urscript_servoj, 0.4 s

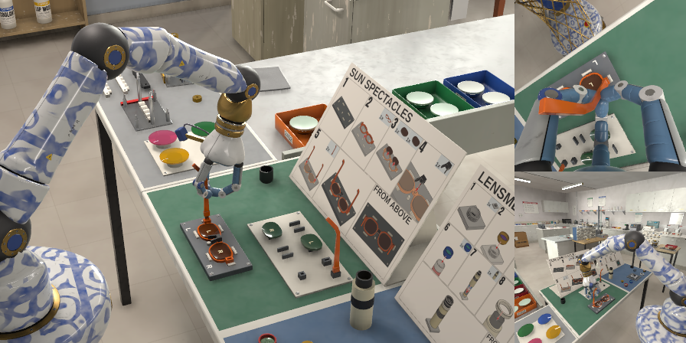R joints -29 41 -11 83 11 75 -16, 479 187 83, -31 -5 -95, 81 51 -29, 0, tips 0 -9 133, 12 2 131, 0 2 129. Torso joints 542. Base. Camera 96 -1145 1033, 29 79 -54, 94 -35 -1
servoj([-0.5012, 0.7200, -0.1865, 1.4541, 0.1916, 1.3019, -0.2807])
rq_move(255)
set_thumb([0.000, -0.009, 0.133])
set_index([0.012, 0.002, 0.131])
set_middle([0.000, 0.002, 0.129])
set_torso([0.542])
set_base([0.000, 0.000, 0.0000])

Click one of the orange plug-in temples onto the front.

servoj([-0.5084, 0.7279, -0.1876, 1.4564, 0.1822, 1.2906, -0.2793])
rq_move(216)
set_thumb([0.000, 0.013, 0.111])
set_index([-0.020, -0.011, 0.100])
set_middle([0.019, -0.011, 0.102])
